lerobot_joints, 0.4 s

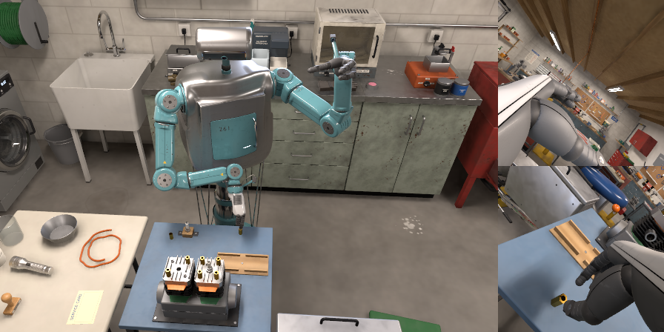R joints 29 19 -80 109 -9 -98 93, 334 -54 828, 0 0 -100, 96 -27 0, 16, tips 15 25 124, 15 68 125, 7 44 74. L joints 75 22 -5 107 56 -69 85, 512 151 1552, 27 -96 5, -92 -28 -27, 96, tips 15 12 123, 21 -106 124, 4 -106 125. Torso joints 391. Base. Camera 1383 -418 2015, -73 28 -62, 36 93 0
{"right_j1.pos": 29.2, "right_j2.pos": 19.4, "right_j3.pos": -80.0, "right_j4.pos": 109.4, "right_j5.pos": -8.7, "right_j6.pos": -97.9, "right_j7.pos": 93.1, "right_grip.pos": 16, "right_thumb_x.pos": 14.9, "right_thumb_y.pos": 25.5, "right_thumb_z.pos": 123.8, "right_index_x.pos": 15.4, "right_index_y.pos": 68.4, "right_index_z.pos": 125.2, "right_middle_x.pos": 6.7, "right_middle_y.pos": 43.8, "right_middle_z.pos": 73.9, "left_j1.pos": 75.0, "left_j2.pos": 22.0, "left_j3.pos": -4.5, "left_j4.pos": 107.5, "left_j5.pos": 55.7, "left_j6.pos": -68.7, "left_j7.pos": 85.5, "left_grip.pos": 100, "left_thumb_x.pos": 15.1, "left_thumb_y.pos": 11.9, "left_thumb_z.pos": 123.1, "left_index_x.pos": 21.2, "left_index_y.pos": -105.6, "left_index_z.pos": 124.3, "left_middle_x.pos": 4.1, "left_middle_y.pos": -106.1, "left_middle_z.pos": 125.3, "t1.pos": 391.5, "forward.pos": 0.0, "left.pos": 0.0, "turn_left.pos": 0.0}

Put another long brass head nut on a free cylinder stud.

{"right_j1.pos": 27.9, "right_j2.pos": 19.0, "right_j3.pos": -80.3, "right_j4.pos": 105.6, "right_j5.pos": -10.1, "right_j6.pos": -94.3, "right_j7.pos": 94.7, "right_grip.pos": 11, "right_thumb_x.pos": 15.9, "right_thumb_y.pos": 30.5, "right_thumb_z.pos": 122.8, "right_index_x.pos": 16.4, "right_index_y.pos": 63.4, "right_index_z.pos": 124.2, "right_middle_x.pos": 6.7, "right_middle_y.pos": 43.8, "right_middle_z.pos": 72.9, "left_j1.pos": 74.9, "left_j2.pos": 22.0, "left_j3.pos": -4.5, "left_j4.pos": 107.5, "left_j5.pos": 55.7, "left_j6.pos": -68.7, "left_j7.pos": 85.5, "left_grip.pos": 100, "left_thumb_x.pos": 15.1, "left_thumb_y.pos": 11.9, "left_thumb_z.pos": 123.1, "left_index_x.pos": 21.2, "left_index_y.pos": -105.6, "left_index_z.pos": 124.3, "left_middle_x.pos": 4.1, "left_middle_y.pos": -106.1, "left_middle_z.pos": 125.3, "t1.pos": 391.5, "forward.pos": -0.1, "left.pos": 0.1, "turn_left.pos": 0.0}
